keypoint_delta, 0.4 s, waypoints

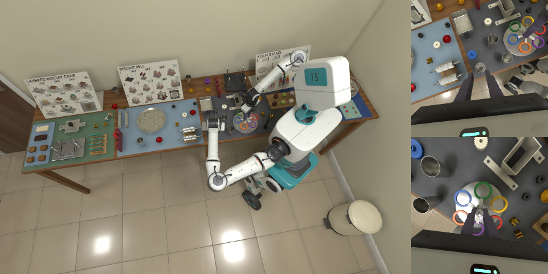R 268 1304 810, 0 100 0, 76 0 65, 22. L 29 1211 662, 2 93 37, 100 0 -5, 36. Base. Camera 2175, -1 89 45, 100 2 0

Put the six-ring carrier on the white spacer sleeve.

R500489500488501490513501511 L547496517520503490476503492 B500500500
